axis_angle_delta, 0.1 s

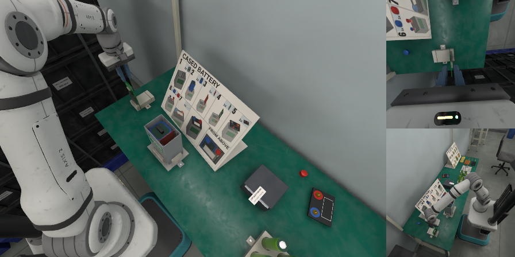R 448 381 1008, 0 0 -100, -100 7 0, 15. Base. Camera 228 -207 1537, 37 35 -86, 69 -73 0

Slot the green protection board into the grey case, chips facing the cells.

position: 0.1 1.2 -1.7; rotation: 0.26 -0.96 0.02 0.5
base: 0.0 0.0 0.0
